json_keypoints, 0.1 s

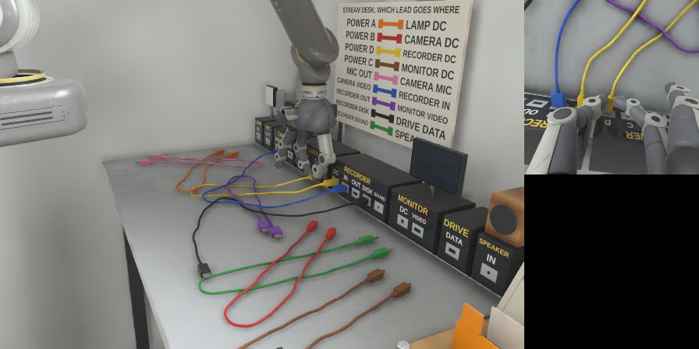R 650 -133 910, 2 0 -100, 18 98 0, 7, tips 0 -17 175, 30 98 176, 0 13 177, -30 94 176. Base. Camera -112 -824 1267, 62 71 -34, 75 -66 0
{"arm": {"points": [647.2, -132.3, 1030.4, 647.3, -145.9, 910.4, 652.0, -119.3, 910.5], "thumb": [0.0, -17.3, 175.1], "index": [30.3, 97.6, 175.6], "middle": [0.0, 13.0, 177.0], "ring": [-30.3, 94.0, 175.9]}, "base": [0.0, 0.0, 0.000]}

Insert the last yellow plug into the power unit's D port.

{"arm": {"points": [650.7, -134.1, 1030.3, 651.7, -144.3, 910.3, 655.2, -124.6, 910.3], "thumb": [0.0, -2.1, 169.1], "index": [30.3, 97.3, 175.7], "middle": [0.0, -10.0, 166.1], "ring": [-30.3, 94.1, 175.9]}}
